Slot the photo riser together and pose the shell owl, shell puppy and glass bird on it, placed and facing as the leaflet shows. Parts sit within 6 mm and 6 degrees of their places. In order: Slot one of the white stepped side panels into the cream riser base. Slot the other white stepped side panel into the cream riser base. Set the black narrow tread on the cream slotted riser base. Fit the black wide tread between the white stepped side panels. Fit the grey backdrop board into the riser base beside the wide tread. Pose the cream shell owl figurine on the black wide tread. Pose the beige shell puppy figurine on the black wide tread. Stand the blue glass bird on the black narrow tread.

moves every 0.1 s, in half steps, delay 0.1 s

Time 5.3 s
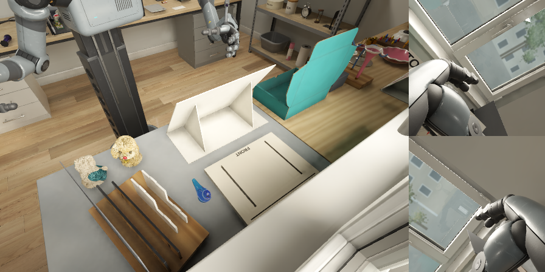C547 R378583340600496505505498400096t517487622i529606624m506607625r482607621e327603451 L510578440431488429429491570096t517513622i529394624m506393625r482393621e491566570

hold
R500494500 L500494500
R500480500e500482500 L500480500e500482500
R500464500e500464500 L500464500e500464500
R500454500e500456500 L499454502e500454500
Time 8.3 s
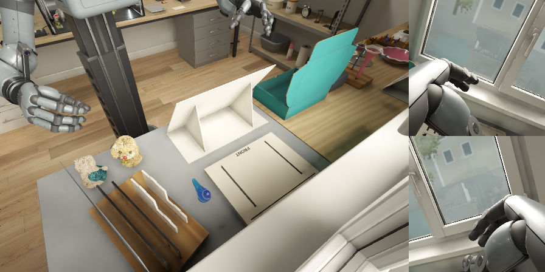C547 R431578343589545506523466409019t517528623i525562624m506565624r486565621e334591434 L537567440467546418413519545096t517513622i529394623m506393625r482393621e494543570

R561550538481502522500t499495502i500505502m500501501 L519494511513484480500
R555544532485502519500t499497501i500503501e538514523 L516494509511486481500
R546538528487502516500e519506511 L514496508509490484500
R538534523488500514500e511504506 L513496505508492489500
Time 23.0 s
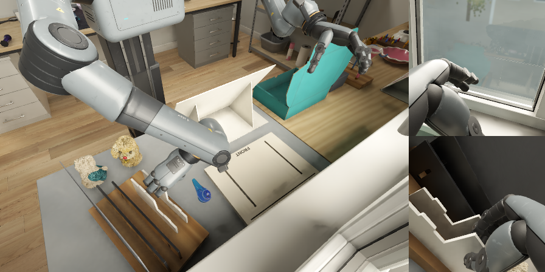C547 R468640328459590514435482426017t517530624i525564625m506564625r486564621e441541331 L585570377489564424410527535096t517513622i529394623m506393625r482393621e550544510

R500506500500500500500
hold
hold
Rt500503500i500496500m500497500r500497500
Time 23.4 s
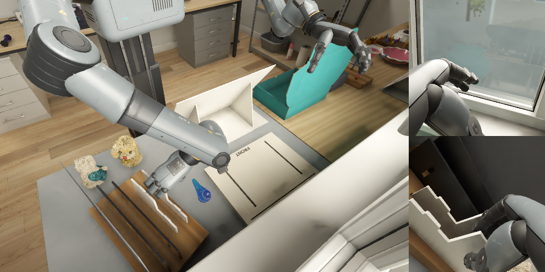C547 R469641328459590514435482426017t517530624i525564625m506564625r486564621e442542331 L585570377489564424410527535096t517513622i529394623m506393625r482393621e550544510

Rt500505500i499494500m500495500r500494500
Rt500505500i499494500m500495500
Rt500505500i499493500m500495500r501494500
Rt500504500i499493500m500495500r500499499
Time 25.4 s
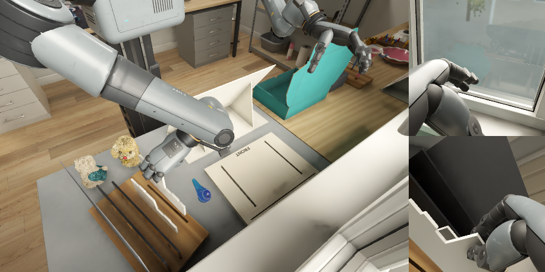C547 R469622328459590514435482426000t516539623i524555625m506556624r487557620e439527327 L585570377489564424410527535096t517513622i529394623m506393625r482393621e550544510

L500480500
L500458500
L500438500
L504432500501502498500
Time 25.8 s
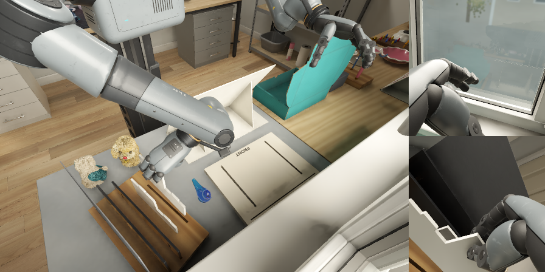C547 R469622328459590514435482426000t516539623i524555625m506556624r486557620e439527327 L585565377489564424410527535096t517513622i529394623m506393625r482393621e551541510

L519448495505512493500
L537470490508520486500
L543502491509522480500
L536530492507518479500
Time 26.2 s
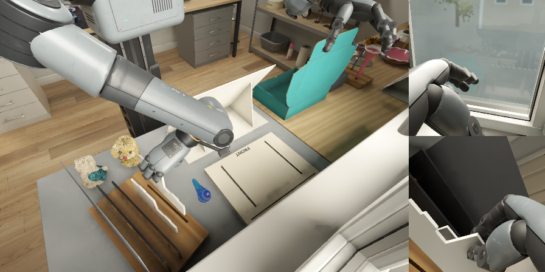C547 R468622328459590514435482426000t516539623i524555625m506556624r487557620e439527327 L590555376486568428417532545096t517513622i529394623m506393625r482393621e553527509

L510544493504510480500
L483544495502502481500
L466538498501494483500
L462526501499492487500
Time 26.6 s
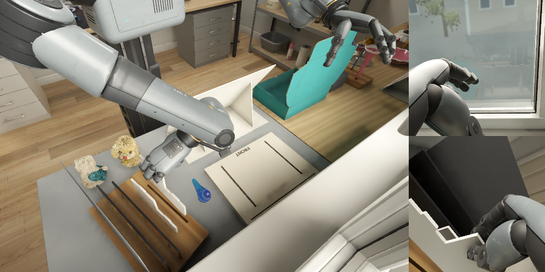C547 R469622328459590514435482426000t516539623i524555625m506556624r486557620e439527327 L590565374494572430425543551096t517513622i529394623m506393625r482393621e553539507

L476514500499494493500
hold
hold
L500500500
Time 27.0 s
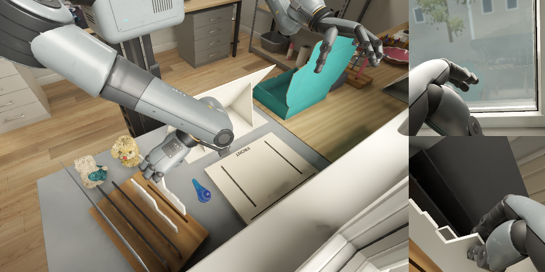C547 R468622328459590514435482426000t516539623i524555625m506556624r487557620e439527327 L587567374498571430425546548096t517513622i529394623m506393625r482393621e552544507

R502498501
R512494503500494500500
R526492505502486501500
R542490508502478501500
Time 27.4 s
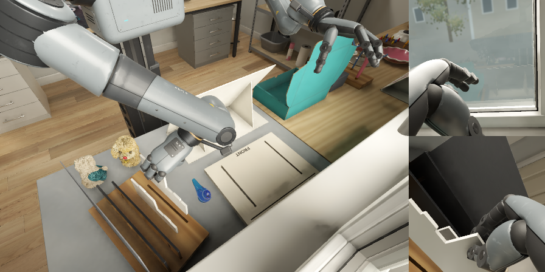C547 R470622328459590513437482424000t516539622i524555625m506556624r487557620e440527328 L587567374498571430425545549096t517513622i529394623m506393625r482393621e552544507

R553486508502474501500
R561484511502470501500
R564484513504466500500t508537479
R567482512504464500500
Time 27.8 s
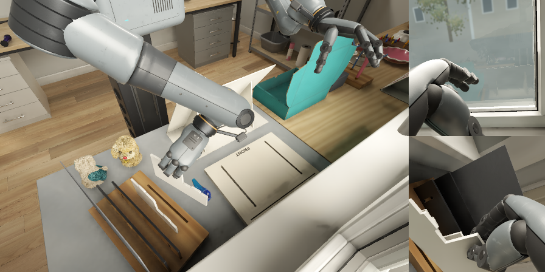C547 R482619330456590506455483412000t516539623i524555625m506556624r487557620e447525331 L587567374498571430425545548096t517513622i529394623m506393625r482393621e552544507

R567482512504464500500
R569484513504464500500
R569484513504464500500
R569482513505464498500
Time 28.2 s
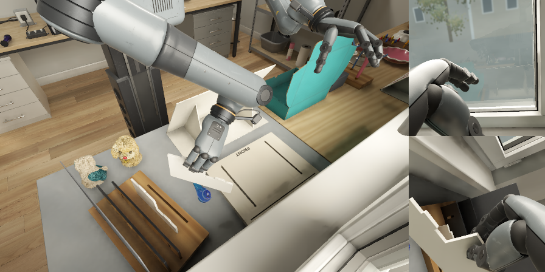C547 R497615332455589497480487403000t517539623i524555625m506555624r487557620e455523336 L587567374498571430425545548096t517513622i529394623m506393625r482393621e552544507

R568482510503464497500
R567484512503464497500
R564484513505464498500
R562484512505464498500
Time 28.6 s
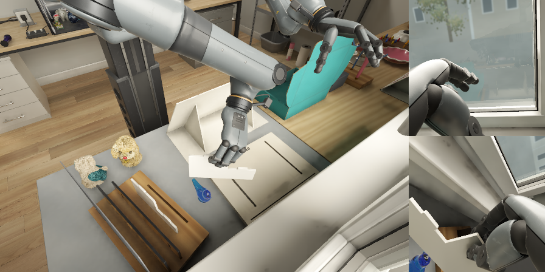C547 R514611335459590487511491401000t517539623i524555625m506555624r487557620e462519342 L587567374498571430425545548096t517513622i529394623m506393625r482393621e552544507

R562486514505464498500
R559488515505464498500
R556490516503466497500
R554492517504466495500
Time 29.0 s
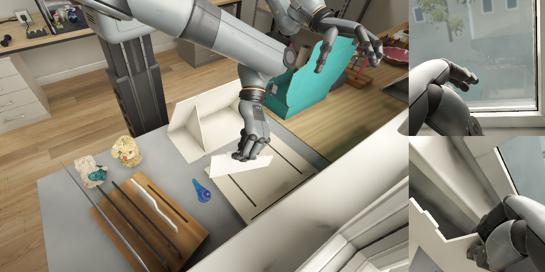C547 R528609337464591479537494407000t517539623i524555625m506555624r487556620e465517345 L587567374498571430425545549096t517513622i529394623m506393625r482393621e552544507

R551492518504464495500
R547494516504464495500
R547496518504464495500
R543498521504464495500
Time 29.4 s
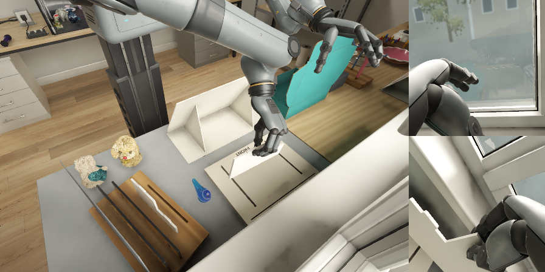C547 R538608340472593474558495419000t517539623i524555625m506555624r487556620e466516346 L587567374498571430425545548096t517513622i529394623m506393625r482393621e552544507

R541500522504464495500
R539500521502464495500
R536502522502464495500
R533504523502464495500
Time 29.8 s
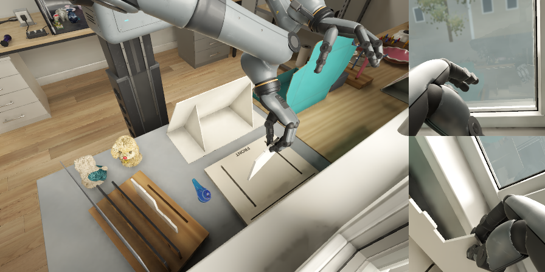C547 R547608345483594470578494437000t517544621i524554625m506553623r487555619e466515347 L587567374498571430425545549096t517513622i529394623m506393625r482393621e552544507

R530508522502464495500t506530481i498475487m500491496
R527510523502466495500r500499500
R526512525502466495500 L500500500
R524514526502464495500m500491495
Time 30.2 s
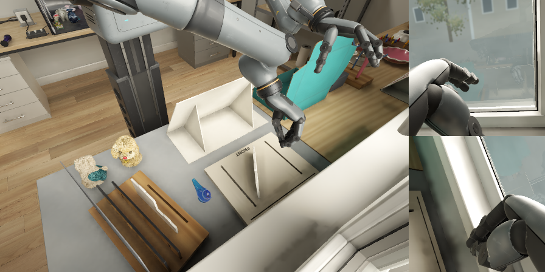C547 R555610350495595468591492460000t516547620i524552625m506551623r487553619e466516346 L587567374498571430425545549096t517513622i529394623m506393625r482393621e552544507

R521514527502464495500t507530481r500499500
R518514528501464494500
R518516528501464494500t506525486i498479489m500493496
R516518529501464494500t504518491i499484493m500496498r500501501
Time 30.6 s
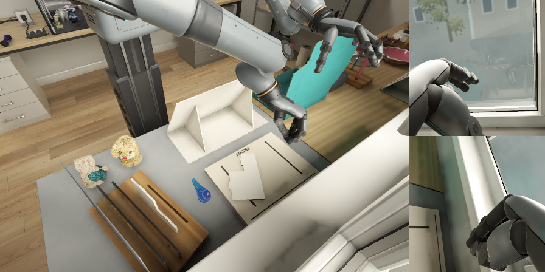C547 R560613356507595469598488487000t516547620i524552625m506551623r487552619e466518346 L587567374498571430425545549096t517513622i529394623m506393625r482393621e552544507

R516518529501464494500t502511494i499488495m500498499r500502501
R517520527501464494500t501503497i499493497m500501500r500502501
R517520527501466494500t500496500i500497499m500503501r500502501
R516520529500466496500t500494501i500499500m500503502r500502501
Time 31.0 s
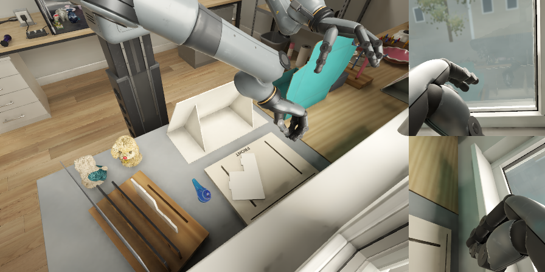C547 R564617362520594473598484514000t516545620i524552625m506552623r487553620e466520346 L587567374498571430425545548096t517513622i529394623m506393625r482393621e552544507

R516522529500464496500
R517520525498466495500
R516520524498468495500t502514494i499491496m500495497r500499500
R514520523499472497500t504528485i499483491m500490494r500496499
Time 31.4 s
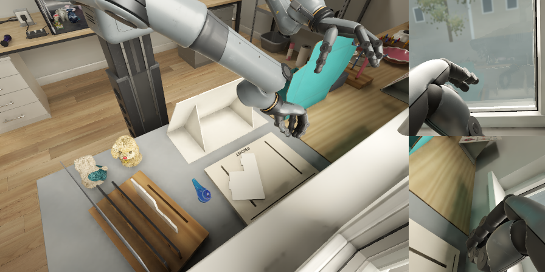C547 R569622369531593478589480541000t516541621i524551625m506554625r487555621e471522353 L587567374498571430425545548096t517513622i529394623m506393625r482393621e552544507

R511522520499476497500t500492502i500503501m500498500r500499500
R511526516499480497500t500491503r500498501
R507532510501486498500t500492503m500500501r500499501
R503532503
